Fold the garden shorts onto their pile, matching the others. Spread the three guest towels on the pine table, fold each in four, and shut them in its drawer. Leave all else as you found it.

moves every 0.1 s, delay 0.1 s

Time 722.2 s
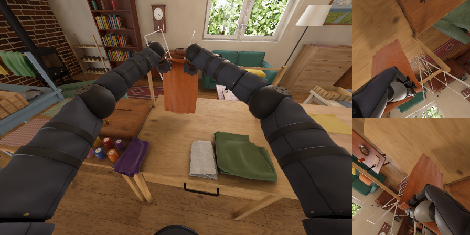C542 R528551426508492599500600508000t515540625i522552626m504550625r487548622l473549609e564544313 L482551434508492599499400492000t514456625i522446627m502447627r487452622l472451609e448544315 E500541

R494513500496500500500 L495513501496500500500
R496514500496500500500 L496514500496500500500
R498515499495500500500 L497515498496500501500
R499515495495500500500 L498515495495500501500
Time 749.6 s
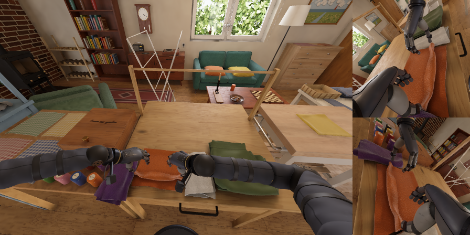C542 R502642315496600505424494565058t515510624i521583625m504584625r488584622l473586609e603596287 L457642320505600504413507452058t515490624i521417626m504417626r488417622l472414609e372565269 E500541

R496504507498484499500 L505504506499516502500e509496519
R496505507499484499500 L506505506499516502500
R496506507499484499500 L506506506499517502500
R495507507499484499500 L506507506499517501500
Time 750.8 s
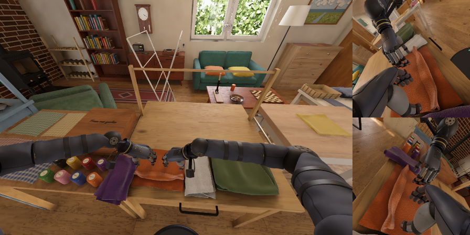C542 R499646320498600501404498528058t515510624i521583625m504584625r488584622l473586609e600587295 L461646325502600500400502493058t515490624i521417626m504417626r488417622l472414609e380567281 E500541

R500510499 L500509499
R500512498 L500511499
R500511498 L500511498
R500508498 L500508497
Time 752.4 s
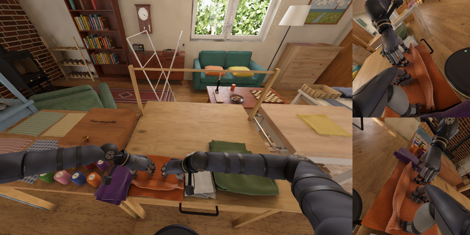C542 R498652308498600501404498528058t515510624i521583625m504583625r488584622l473586609e601594290 L460652312502600501400502494058t515489624i521417626m504417626r488417622l472414609e376568275 E500541

R499496490e501498500 L500496489
R499497490 L500497490
R499499490 L499499490
R499501489 L499501489
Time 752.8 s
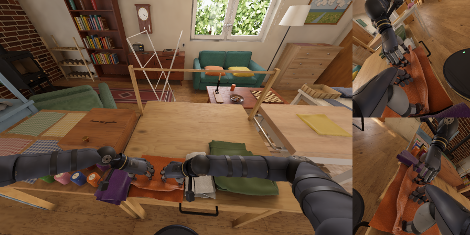C542 R497651303498600501404498528058t515510624i521583625m504583625r488584622l473586609e601594289 L460651308502600501400502493058t515489624i521417626m504417626r488417622l472414609e374567272 E500541

R499501489 L500501489
R499501489 L499501489
R500501489 L499501488
R499500488 L499501488
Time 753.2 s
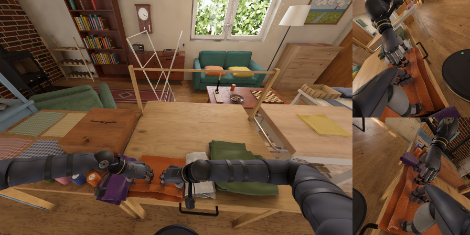C542 R497651298498600501404498528058t515510624i521583625m504583625r488584622l473586609e601596288 L459651303502600501400502493058t515489624i521417626m504417626r488417622l472414609e373567270 E500541

R499500488 L500500488
R499499488 L499499489
R500497492 L499497493
R500493497 L500493497
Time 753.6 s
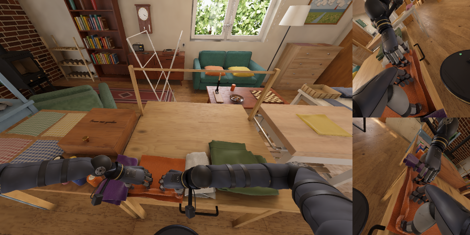C542 R497651293498600501404498528058t515510624i521583625m504583625r488584622l473586609e601598286 L459651298502600500400502493058t515489624i521417626m504417626r488417622l472414609e371567267 E500541

R500484501 L500484500e498491498
R500477502 L500477502
R500477502 L500478503
R501482502 L501483502
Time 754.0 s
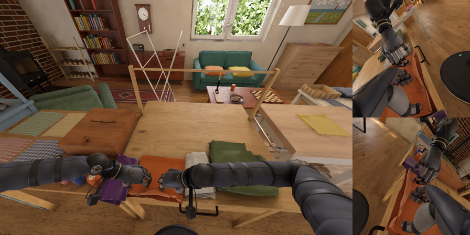C542 R497644293498600501404498528058t515510624i521583625m504583625r488584622l473586609e601595289 L459644298502600501400502493058t515489624i521417626m504417626r488417622l472414609e370563265 E500541

R500490501 L500490501
R500496501
hold
R500500500
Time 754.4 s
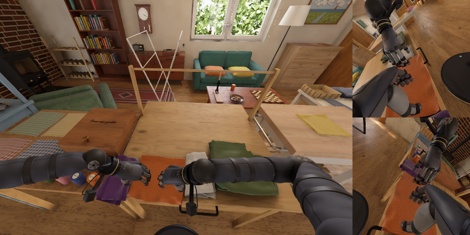C542 R497640294498600501404498528058t515510624i521583625m504583625r488584622l473586609e601593290 L459640298502600501400502493058t515489624i521417626m504417626r488417622l472414609e370562265 E500541

R500501501
R501500507500499500500
R502500515 L500500499
R503501524500498500500 L500501499500501500500
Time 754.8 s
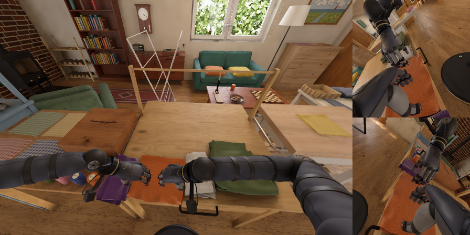C542 R497640297498600501404498527058t515510624i521583625m504583625r488584622l473586609e602592290 L459640298502600500400502493058t515489624i521417626m504417626r488417622l472414609e369562265 E500541

R504501529 L501501498
R504501531500498500500 L501501499500501500500
R503501531500497500500e498486509 L501501499500502500500
R501502530500497500500 L502502499500502500500
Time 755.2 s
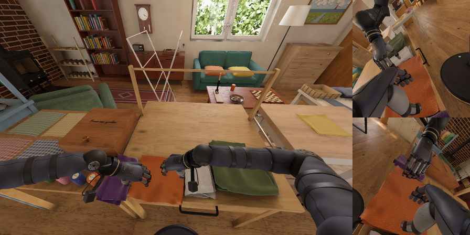C542 R499640310498600500403498523058t515510624i521583625m504583625r488584622l473586609e602586293 L459641298502600501400502496058t515489624i521417626m504417626r488417622l472414609e370562265 E500541

R499503530500497500500 L503503500500502500500
R495505531500497501500 L509505500500503499500
R490506531500496501500 L515507501500504499500
R486508527500496500500 L520508501500505500500
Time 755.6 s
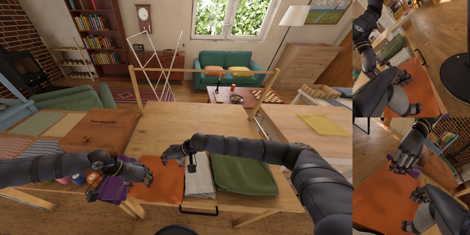C542 R497642324498600500402498518058t515510624i521583625m504583625r488584622l473586609e597585298 L463643298502600500400502500058t515489624i521417626m504417626r488417622l472414609e372564270 E500541

R483510521501496500500 L522510501500506500500
R483513513501497500500 L524513500500506500500
R484515507500498500500 L524514500500506500500e518510525
R487514504 L521512499500505499500e517508521
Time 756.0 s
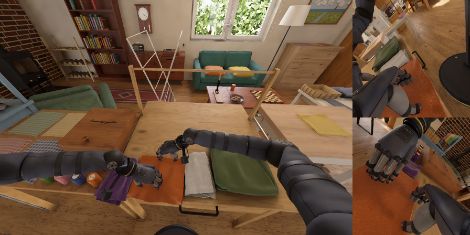C542 R489648331498600500401498513058t515510624i521583625m504583625r488584622l473586609e587587301 L474648298502600500400502510058t515489624i521417626m504417626r488417622l472414609e380569281 E500541

R490510503501499501500 L516510499500503499500
R495505501 L508506499
hold
R500500499
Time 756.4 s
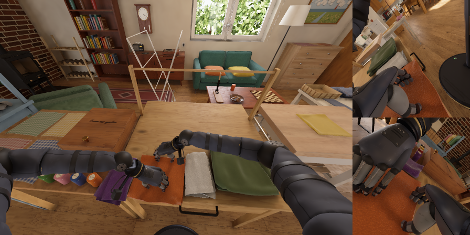C542 R487651332497600501401497512058t515510624i521583625m504583625r488584622l473586609e584589301 L478651297503600500401503512058t515489624i521417626m504417626r488417622l472414609e383571285 E500541

hold
L501500500
R500504500 L501503500
R500507500 L500507500
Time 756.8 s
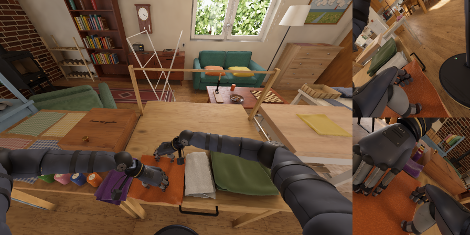C542 R487651332497600501401497512058t515510624i521583625m504583625r488584622l473586609e584589301 L478652298503600500401503512058t515489624i521417626m504417626r488417622l472414609e383571285 E500541

R500509500 L499508500
R500508500 L499508500t499500500
R501507499t499500500 L500506500
R501506499499500499500
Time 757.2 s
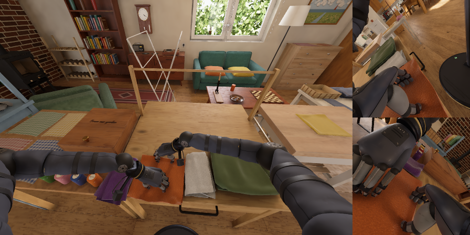C541 R486653332497600501401497513058t515510624i521583625m504583625r487584622l473586609e584591301 L478654298503600500401503512058t515490624i521417626m504417625r488417622l472414609e384573286 E500541

Li500500499m500499500
Rm500501500
Rt501505500i500495500m500497500r500496500l500495500 Lt500495500i500504500m500504500r500504500l500504500
Rm500496500r500495500 L499505501500501500500i500506500m500505500r500505500l500505500
Ri500495500r500495500l500495500 Ll500505500
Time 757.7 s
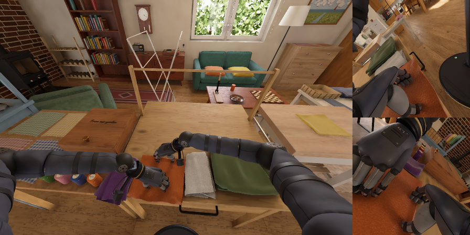C541 R486653332497600501401497513056t514510624i521582625m504582625r487583622l473583609e584590302 L478654298503600500401503512056t515490624i521418625m504419625r488418622l472417609e384573286 E500541

Rt501506500i500495500m500496500r500495500l500495500 Lt500494500i500505500m500505500r500505500l500505500
Ri500495500m500496500r500495500l500495500 Li500505500m500505500r500505500l500505500
Ri500495500m500496501r500495500l500495500 Lm500505500r500505500l500505500
Rt501505500i500495500m500496501r500495500l500495500 Lt500499500i500505500m500505500r500505500l500505500
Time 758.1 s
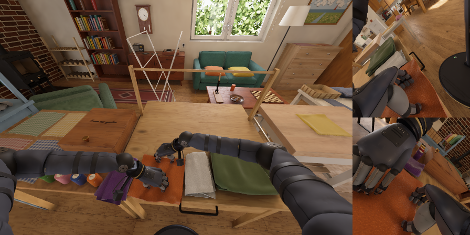C541 R486653332497600501401497513050t514512624i521577625m504577625r487577622l473577609e584590302 L478654298503600500401502513050t515489624i521423625m504424625r488425622l472423609e384573286 E500541

Rt501506500i500495500m500496500r500495500l500495500 Li500505500m500505500r499505500l500505500
Ri500495500m500495500r500495500l500495500 Lm500505500r499505500l500505500
Ri500495500m500495500r500495500l500495500 L498505500i500505500m500505500r500505500l500505500
Rt500506500i500495500r500495500l500495500 Li500505500m500505500r500505500l500505500
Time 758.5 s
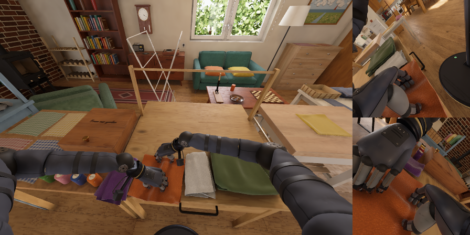C541 R486653332497600501401497513044t515514624i521573625m504572625r487571622l473571609e583590302 L478654298503600500401503513046t515489624i521428625m504429625r487431622l472429609e384573286 E500541

Ri500495500m500496500r500494500l500495500 Li500505500m500505500r500505500l500505500
Rt500506500i500494500m500496500r500494500l500495500 Li500505500m500505500r500505500l500505500
Rt500506500i500494500m500496500r500494500l500495500 Li500505500m500505500r500505500l500505500
Rt501506500i500494499m500496500r500494500l500495500 Li500505500m500505500r500505500l500505500
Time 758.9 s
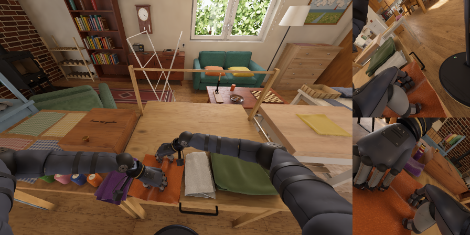C541 R486653332497600501401497513036t514517624i521568626m504568625r487564622l473565609e583590302 L478654298503600500401503513041t515489624i521433625m504434625r487437622l472435609e384573286 E500541

Rt501506500i500493499m500496500r500494500l500495500 Li500505500m500505500r500505500l500505500
Rt501507500i500494500m500496501r500494500l500495500 Li500505500m500505500r500506500l500505500
Rt500507500m500496501r500494500l500495500 Li500506500m500505500r500506500l500506500
Rt500508500i500494500m500496501r500494500l500495500 Li500506500m500505500r500506500l500506500
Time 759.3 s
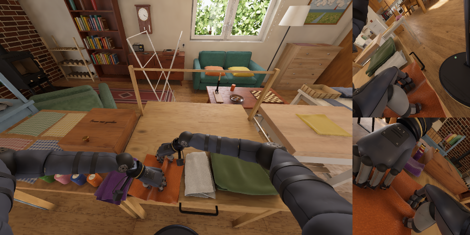C541 R486653332497600501401497513028t515520625i521563626m504563625r487557622l473559609e583590302 L478654298503600500401503513035t515489624i521438626m504439625r487443622l472442609e384573286 E500541

R501506501t500508500i500493500m500495500r500494500l500495500 Li500506500m500505500r500506500l500506500
R501506501t500509499i500492499m500494499r500494499l500495500 Li500506499m500505500r500506499l501506500
Rt500504499i500491499m500494499r500494499l500495500 Li500507499m500505500r500506499
Ri499491499m500494500l500496500 Li500506499m500505500
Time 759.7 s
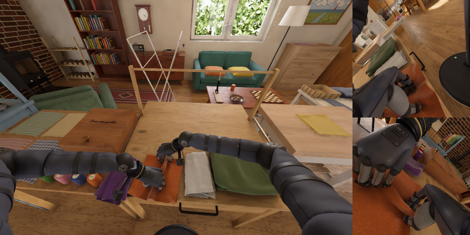C541 R486653332497600501401497513019t515524625i522558626m504558625r487550622l473553609e583590302 L478654298503600501401503513029t515489624i521445625m504445625r487449622l472449610e384573286 E500541

Ri499494499 Li500505500m500505500
Ri499497499m500495500 Li500504499m500505500l500501500
Rt500505500i500498499m500498500 Li500505499m500505500
Rt502519496i499490496m500495498 Lt501478498i499506498m501503499
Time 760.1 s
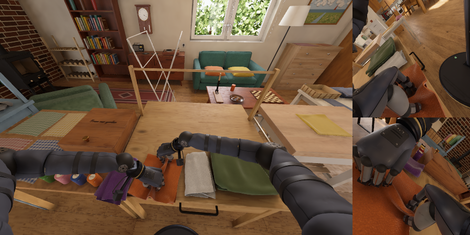C541 R486653332497600501401497513015t515523625i521551626m504554626r487547621l473549609e583590302 L478654298503600501401503513023t515489624i521451625m504451625r487452622l473451609e384573286 E500541

Rt503533490i499483493m500492496 Lt502464493i499512495m501506497
Rt505542483i498479490m501489494 Lt504453486i498518491m501509495
Ri499480490 Lt504461486i497519490m501511495
Rt504538483m501489495 Lt504462485i496518490
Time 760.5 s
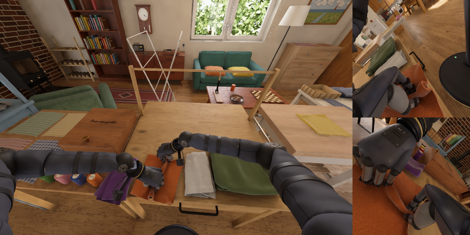C541 R486653332497600500401497512007t515529624i519548625m504553625r487547621l473549609e583590301 L478654298503600501401503513007t515475624i523454624m504453624r487452622l473451609e384573286 E500541

Ri498479489 Li497519490
Lt505462485
Rt503537483m500488494
hold
L499504500
R501503500 L499502500
R501500500 L499500500
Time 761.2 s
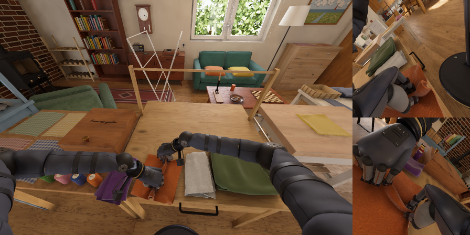C541 R486653332497600501401497513005t516531624i521549625m506553625r487547621l473549609e584590301 L478653298503600500401503513005t515473624i521452625m503454625r487452622l473451609e384572286 E500541

R500496501 L500496500499499500500
R500492501 L502492500
R500489501500499500500e501491504 L503489499
R500487501 L504487499
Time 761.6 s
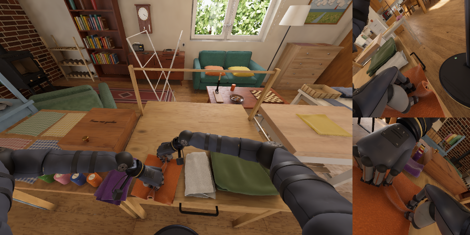C542 R486651332497600500401497512004t516532624i521549625m506553626r487547621l473549609e584588302 L479651298503600500401503512005t515473624i521452625m503453625r487452622l473451609e384571285 E500541

R500486501 L505486500
R501486501 L506486500500499500500
R503485501500499500500 L508486500
R504484501 L509485500
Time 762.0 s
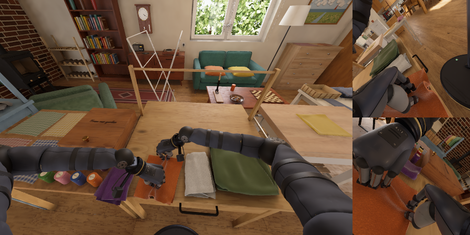C542 R486644332497600500401497512004t517532624i521550625m506553626r487547621l473549609e585585303 L481645297503600500401503511005t515473624i521452625m503453625r487452622l473451609e384569286 E500541

R506485501 L511484500500499501500
R507485500 L512485500
R507485500500499500500 L513486500500499500500
R508486501 L514486500e508494510
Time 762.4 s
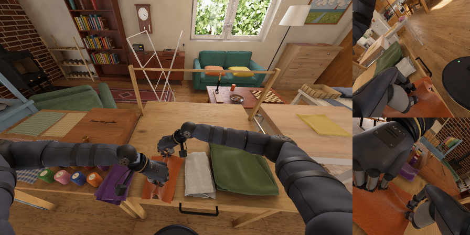C542 R489637332497600500401497511004t517532624i521549625m506553626r487547621l473549609e588582303 L486638298502600500401502510005t514473624i521452625m503453625r487452622l473451609e387567290 E500541

R508488500500499500500 L514487500e509493511
R509489500 L514488500500499500500
R511489501500499500500 L515489499
R511489501 L515490500500499500500
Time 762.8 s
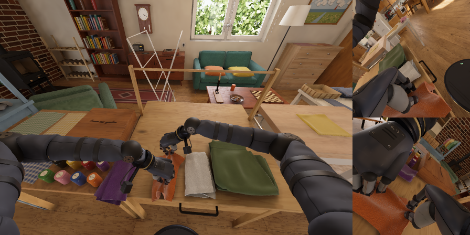C542 R492633332497600501400497510004t517532624i521549625m506553626r487547621l473549609e591580302 L491633298503600500400503509005t514473624i521452625m503453625r487452622l473451609e390565293 E500541

R510492501 L513492500
R507495500499499499500 L509495500
R503498499 L505498500
R501500500500500500500
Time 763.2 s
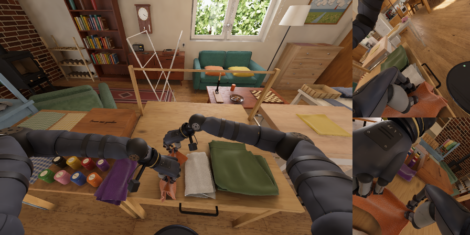C542 R496629333497600500400497508004t517532624i521550625m506553626r487547621l473549609e594578302 L497629298503600500400503509005t514473624i521452625m503453625r487452622l473451609e394565297 E500541

R500500500
hold
hold
hold
hold
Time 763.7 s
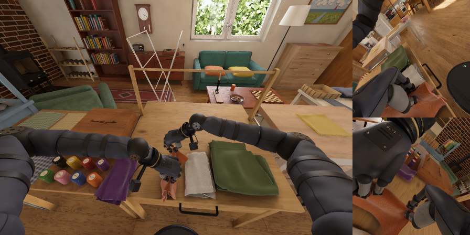C542 R497629333497600500400497508004t517532624i521549625m506553626r487547621l473549609e595578301 L497629298503600500400503509005t514473624i521452625m503453625r487452622l473451609e395565297 E500541

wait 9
R499500500500500497500 L499499500500499497500
R498500500500500493500 L498499500500499494500
R497499500500500490500 L496500499499500490500t505463485
R496499500499500488500 L495500499499501488500
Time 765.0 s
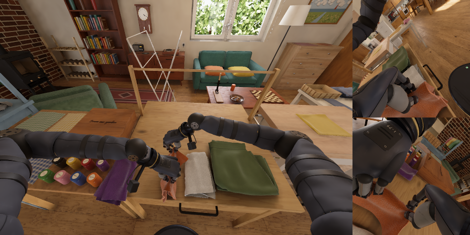C542 R496629333504600500400504508004t517532624i521549625m506553626r487547621l473549609e591575304 L497629298509600500401509508005t514472624i521451625m503453626r487452622l473451609e390567293 E500541

R495499500499500486500 L495500500499500487500
R495500500499500486500m499488494 L496500501499500486500
R495500501499500486500e476485511 L496501501499500486500
R495500500499500486500e472485511 L495501500499500486500
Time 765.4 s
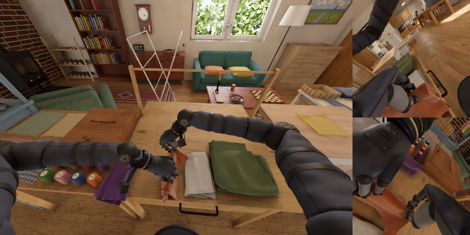C542 R495629333524597498403524508004t516532624i521549625m505552626r487547621l473549609e581570309 L496629298529596498405529508005t514471624i521450625m503453626r487452622l473451609e384572285 E500541

R494500500499500486500t503537483m500488494 L494502500499500486500
R494501500499500486500 L494502500499500487500
R494502500499500487500 L495502500499500487500
R495502500499500487500 L495502500499500487500
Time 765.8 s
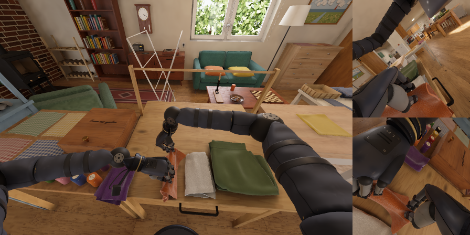C542 R494629333544590496411544507003t516532624i521549625m503551625r487547621l473549609e568566313 L494629298548588496413548507004t514470624i521450626m503452626r487452622l473451609e379581274 E500541

R496502500500500489500 L496502500499500489500
R496501500500500492500 L497502500500500492500
L499501500500500495500
R500500500
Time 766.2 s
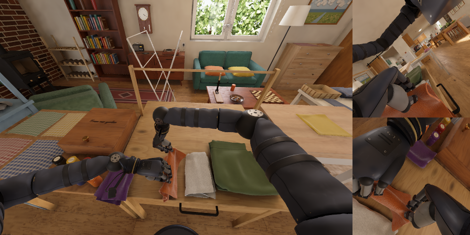C542 R492629333556582495418557507003t517532624i521549625m503551625r487547621l473549609e560564314 L493630298560580495421560507004t514470623i521449626m503452627r487452622l473451609e379588267 E500541

hold
hold
L500500500
hold
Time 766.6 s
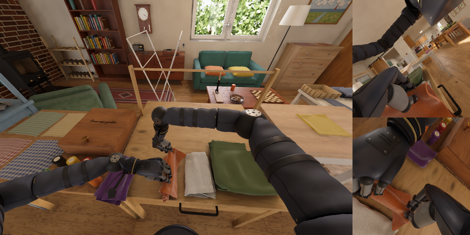C542 R492630333556583495418556507003t517532624i521549625m503551625r487547621l473549609e560564314 L493630298561579495421561507004t514470623i521449626m503452627r487452622l473451609e378588267 E500541

hold
hold
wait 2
R502498500500500499500 L501497499
R505495500 L502495499500500499500
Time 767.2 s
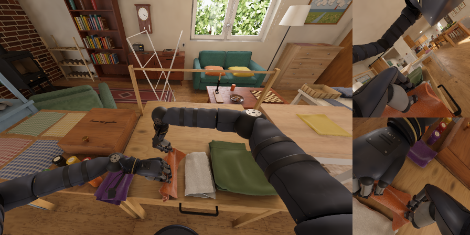C542 R493629333557582495418557507003t517532624i521549625m503551625r487547621l473549609e560564314 L493629298561579495421561507004t514470623i521449626m503452627r487452622l473451609e379588268 E500541

R508492499500500499500 L504493500
R511491499500500498500 L507491499500500499500
R513492499500500498500 L511491499500500498500e503499507
R513493499500500498500 L512493499e505500509
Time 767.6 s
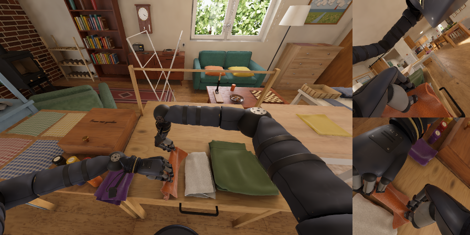C542 R497626333558581495419558507003t517532624i521549625m503551625r487547621l473549609e564562314 L496626298562578495422563507004t514470623i521449626m503452627r487452622l473451609e379587269 E500541

R511495499 L511496499500500499500e505502507
R508497500 L509497499e504502505
R504499500 L505498499500500499500e502501503
hold
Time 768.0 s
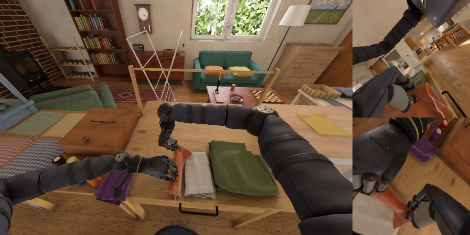C542 R501624332559581496420559507003t517532624i521549625m503551625r487547621l473549609e567561313 L500625297563577495423563507004t514470623i521449626m503451627r487452622l473451609e381588272 E500541

hold
hold
L500500500
hold
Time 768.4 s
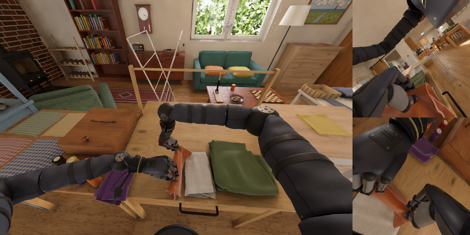C542 R501624332559581495420559507003t517532624i521549625m503551625r487547621l473549609e567561313 L500625297563577495423564507004t514470623i521449626m503451627r487452622l473451609e381588272 E500541

hold
hold
hold
hold
